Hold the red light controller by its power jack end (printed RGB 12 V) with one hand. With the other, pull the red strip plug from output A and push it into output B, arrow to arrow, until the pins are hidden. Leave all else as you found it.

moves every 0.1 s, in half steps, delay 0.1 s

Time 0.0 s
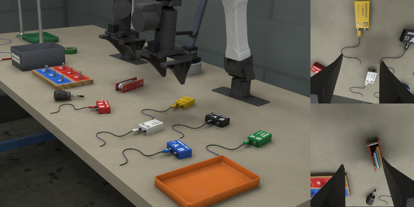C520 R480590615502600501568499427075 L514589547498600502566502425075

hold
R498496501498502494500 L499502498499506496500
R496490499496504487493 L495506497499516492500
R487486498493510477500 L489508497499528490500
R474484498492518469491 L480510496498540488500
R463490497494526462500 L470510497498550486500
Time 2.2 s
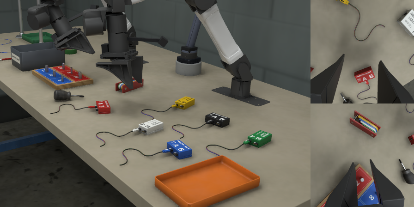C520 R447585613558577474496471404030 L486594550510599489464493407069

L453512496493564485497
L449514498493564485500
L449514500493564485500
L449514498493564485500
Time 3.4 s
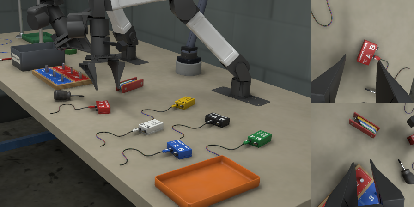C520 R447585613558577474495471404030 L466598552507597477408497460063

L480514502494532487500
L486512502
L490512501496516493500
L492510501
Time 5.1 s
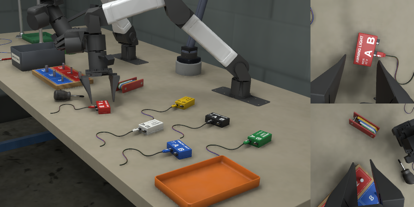C520 R447585613558577474495471404030 L462610555509596473403502475063

hold
hold
hold
L502528499495500497460
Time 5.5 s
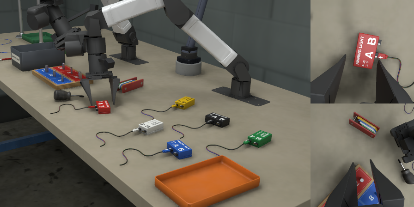C520 R447585613558577474495471404030 L462612555510596473403503475063

L502528499495500497460
L504526499494500496460
L502522499495500497461
hold
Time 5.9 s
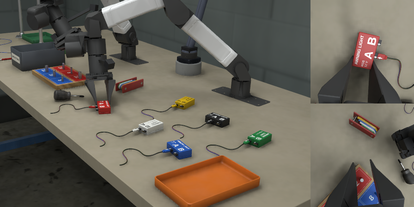C520 R447585613558577474495471404030 L462612554510596472403503475034

L503522501497498497500
L503512503
R499498496499500498500 L505476509498498501500
R499500498500500500500 L507438515499498503500
L509408520497498505500
L512386530493498511500
R499500498 L517386541490502520500
R501500497 L532400553486504528500
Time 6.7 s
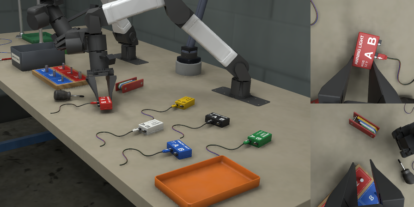C520 R447585613558577474495471404030 L463608556511595472403503475034

R506504498502500499500 L563424566482506529500
R511506496 L585452573480508528500
R515498493499502498500 L595470578478508528500
R523490488499502496500 L596474580478508528500
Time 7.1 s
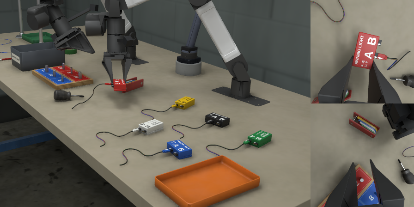C520 R447585613558577474495471404030 L475598567502594467402496481034

R541488483501500496500 L588474583478508530500
R559488475503498495500 L573474588478506530500
R572494462506496492500 L542480598479506526500
R578498454508496491500 L512488610480506521500
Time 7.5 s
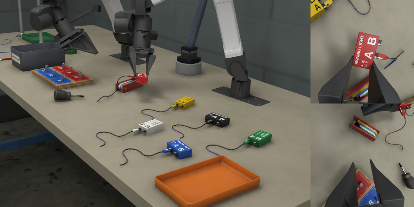C520 R452585611559577476496473404030 L491597581494591460401489490034

R583498452510496491500 L487492616481506519500
R583496452510496491500 L476496613482506516500
R583498452510496491500 L468500597485506513500
R580500455510496491500 L474498569489504510500
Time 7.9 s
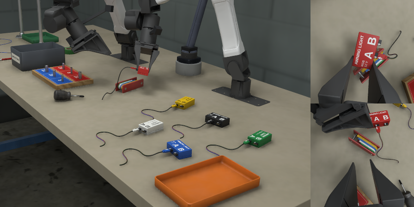C520 R464584607562576483501477403030 L490597600483588456402481499034

R573502459510496491500 L486494536490502508500
R563504461508496491500
R544504467504498494500
R527504474503500495500
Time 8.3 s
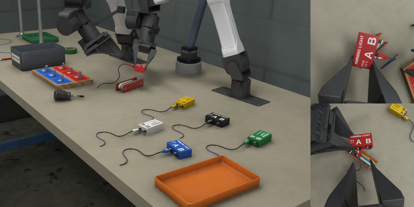C520 R474584602564576489506481402030 L488597606479587455403477501034

L497496499492498501500
L497496499
hold
hold
R503510489497508505500
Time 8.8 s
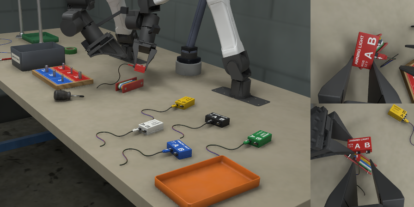C520 R476584602565576490506482402030 L488597606479587454403477501034

R503516491496514514500
R510528499496520520500
R517530507497522524500
R519524506495518523500
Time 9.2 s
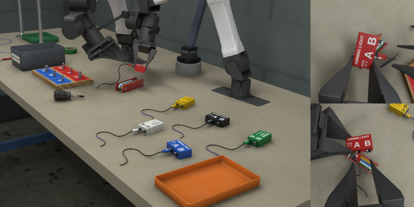C520 R477588602562577489502484401030 L488597606479587454403477501034

R515520499494514519500
R509520495494508515500
R504518494
R503508495
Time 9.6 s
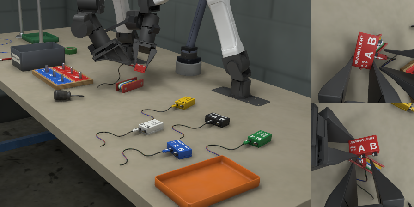C520 R480592604557581486498484401030 L488597606479587454403477501034

R503500497496502506500
hold
hold
hold
R504494501497500505469
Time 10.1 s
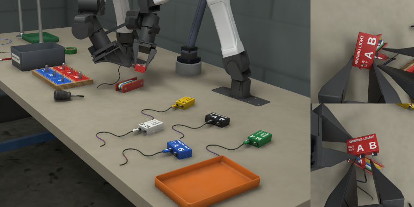C520 R480593604556581485497484401030 L488597606479587454403477501034

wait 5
R486498496496502508500 L520504496495498491500
R468504492495506512500 L543514490498494480500
R453506486493508517500 L563518486497492472500
R444506484492510521500 L580520480496490463500
R441506481490510522500 L588520480495488459500
R439506482491510524500 L590520479495488458500
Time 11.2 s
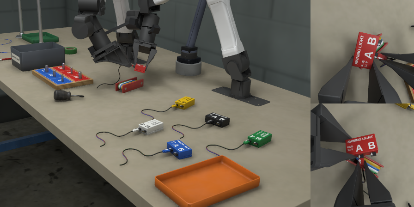C520 R479593603556582484496483401009 L488597606480587455402478501034

R439504482 L590518479
hold
hold
hold
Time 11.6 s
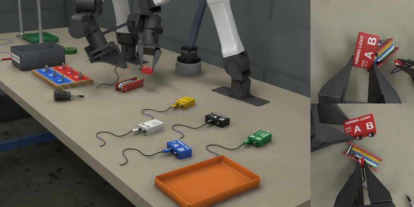C520 R475595603551584482494483402009 L495599604491588453401489499034

hold
hold
R487488485
hold
R491488486492500507500 L515506499498498494500
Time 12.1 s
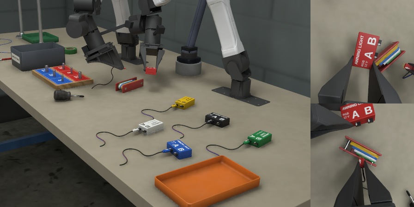C520 R473596603549585482494483402009 L497599604495588453400492497034

R507488489497496499500 L489496504499502504500
R522488491503492489500 L458486507500508519500
R530482484503490484500 L439482512500510527500
R536480480506488479500 L421478517501512535500
R536482482506488479500 L420476518501512535500
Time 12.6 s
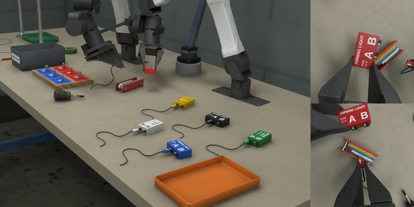C520 R474594601551584482495482402009 L495599604491588453401489498034

R532482483505488482500 L426474518502510533500
R523484488 L442476515
R518488492501492489500 L459480509500506519500
hold
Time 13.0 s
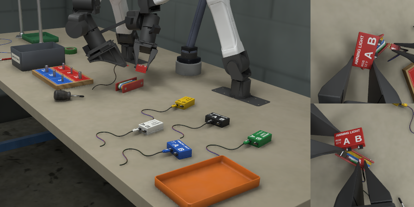C520 R477591598556582485497483401009 L488597606480587455402478501034

R514500498
R512502498
R512502498501496496500
hold
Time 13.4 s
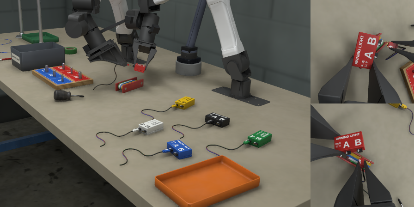C520 R477591598557581485498484401009 L487597607479587455403477501034

hold
R510504499502498499500 L486492502497502505500
R509508501506500504500 L490496501499502503500
L492498502
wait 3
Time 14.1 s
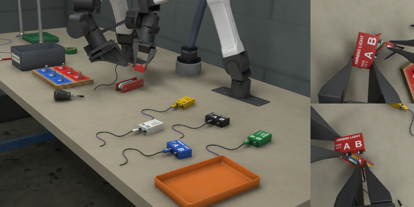C520 R478591598556581486498484401009 L487597607479587455403477501034

hold
R503508503506500506500
hold
R505508503
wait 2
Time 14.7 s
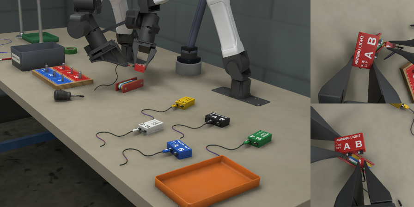C520 R478592598556582486499484401009 L487597607479587455403477501034

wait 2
R526496508506498494500 L463482508499506515500
R549488514507492483500 L433466513499510530500
R568484520509490476500 L411452516497514541500
R581480524512488471500 L395438519496516552500
R588476526513488468500 L387432522497516556500
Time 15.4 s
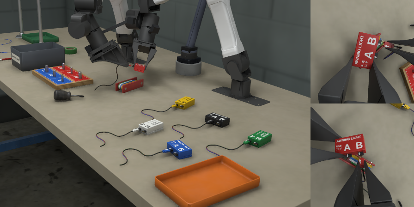C520 R479592598556582487499485401009 L487597607478587455403476501034

R593476527514488466500 L383428521496518558500
R595476528514486466500 L381426522496518558500
R598476529 L381424522494518561500
R598476529515486463500 L379422523
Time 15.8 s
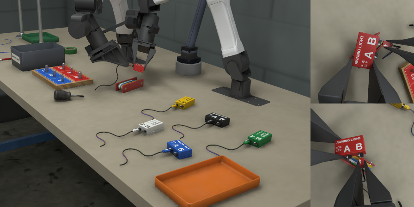C520 R479591598556582488500485401009 L486597607477586455403475501034

R598474529 L379422523
R598474529 L381422522
L381422522496518558500
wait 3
R569482519511490475500 L413446516497514543500
R545490510506494485500 L444468510499508528500
R525494505502496493500 L472484503499504515500
R509498501500500500500 L496496499499500503500
R497500499499500503500 L509502495499498496500
R489500499497502505500 L519506494499496492500
R489500499 L521508493
R492500501 L517506494
R501498504501500502500 L505504496499498498500
R510498505502498499500 L493500498499500503500
R511498507 L491498499499500504500
R510498505501498497500
R508498506
hold
R508498506501498497523
